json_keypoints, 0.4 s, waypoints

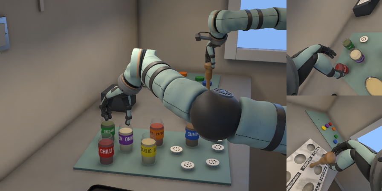R 621 -257 194, 0 0 -100, 50 -87 0, 26, tips 5 21 103, 21 60 105, 6 58 104. L 696 240 138, 0 0 -100, -100 0 0, 55, tips 12 -5 104, 20 -73 106, 5 -73 105. Base. Camera 161 934 530, 51 -79 -35, -84 -54 -1
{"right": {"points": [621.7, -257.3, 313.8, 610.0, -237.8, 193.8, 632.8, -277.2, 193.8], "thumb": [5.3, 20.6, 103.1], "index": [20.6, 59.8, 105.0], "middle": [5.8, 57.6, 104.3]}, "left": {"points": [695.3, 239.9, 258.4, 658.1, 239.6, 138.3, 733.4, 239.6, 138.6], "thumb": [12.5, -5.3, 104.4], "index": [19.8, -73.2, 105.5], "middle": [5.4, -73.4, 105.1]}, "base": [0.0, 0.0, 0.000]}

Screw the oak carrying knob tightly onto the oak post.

{"right": {"points": [621.9, -257.2, 313.8, 613.8, -244.0, 193.8, 629.1, -271.0, 193.8], "thumb": [21.6, 35.4, 99.2], "index": [18.6, 50.7, 103.0], "middle": [4.9, 52.0, 102.7]}, "left": {"points": [696.8, 240.2, 257.6, 659.0, 240.4, 137.7, 734.3, 240.4, 137.5], "thumb": [12.9, -5.0, 104.9], "index": [19.7, -72.6, 105.1], "middle": [5.4, -73.6, 105.1]}}
